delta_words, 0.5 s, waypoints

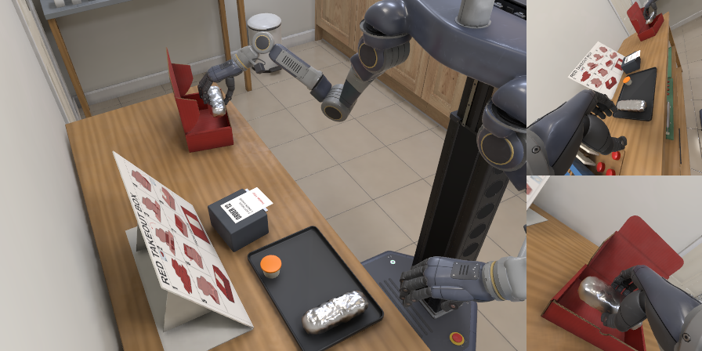R -205 795 1238, -31 95 -8, -92 -32 -23, 49, tips 15 13 124, 21 77 125, 4 77 125, -13 75 122, -27 74 109. L 251 724 452, -18 98 9, 88 20 -44, 50, tips 15 -15 125, 21 -79 125, 4 -80 125, -12 -80 122, -27 -82 109. Base. Camera 916, -4 67 74, 100 6 0

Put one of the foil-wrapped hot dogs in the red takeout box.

R left 44 down 8 away 20 cw 3 tipleft 3 close 15t499515498i500491499m500496499r500497499l500500500 L right 0 open 1t500500500i501500501m500501500r500500500l500499500 B500500500
